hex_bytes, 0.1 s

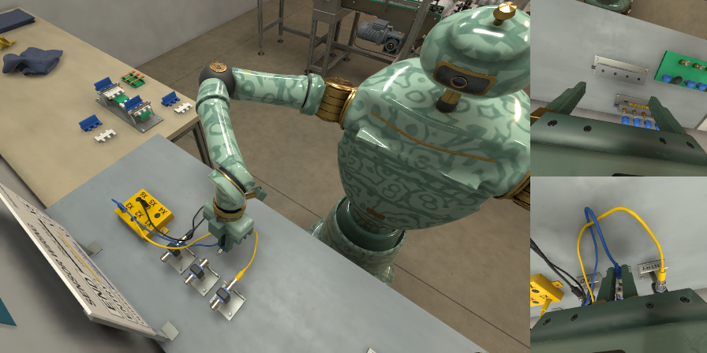R -107 596 251, -18 96 -21, 78 0 -62, 12. L 279 418 -35, 0 100 0, 79 0 -61, 110. Base. Camera 1531, -1 79 61, 100 2 0

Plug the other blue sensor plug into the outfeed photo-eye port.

7EC7EF8047FD7F3802FFF800800800800800800000800800800
